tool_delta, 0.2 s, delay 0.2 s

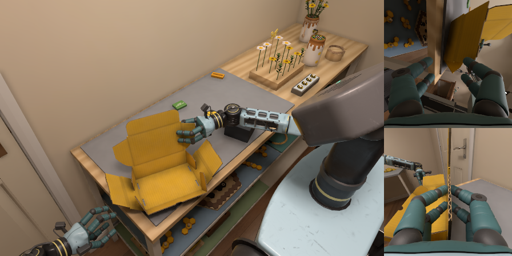R -44 698 702, -91 10 -40, -39 12 91, 0, tips 19 -5 129, 19 7 130, -19 6 130, -19 -5 131. L -257 785 412, 64 30 71, 14 -95 28, 54, tips 19 35 131, 19 -35 131, -19 -35 131, -19 35 131. Base. Camera 846, 0 69 73, 100 0 0

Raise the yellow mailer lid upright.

R496493500502500494501t500525482i500460465m500461466r500541463 L500500500500500500501i500500500m500499500r500501500 B500500500
